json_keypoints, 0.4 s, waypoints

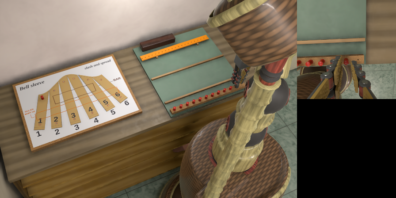R 254 -306 73, 0 0 -100, -29 -96 0, 19. Base. Camera -182 636 1291, 42 -39 -82, -66 -75 3
{"arm": {"points": [253.9, -306.1, 192.6, 260.1, -287.3, 72.7, 248.6, -324.6, 72.6]}, "base": [0.0, 0.0, 0.000]}

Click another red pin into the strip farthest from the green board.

{"arm": {"points": [253.7, -305.9, 169.9, 260.1, -287.8, 49.9, 248.6, -325.0, 50.0]}, "base": [0.1, 0.1, 0.000]}
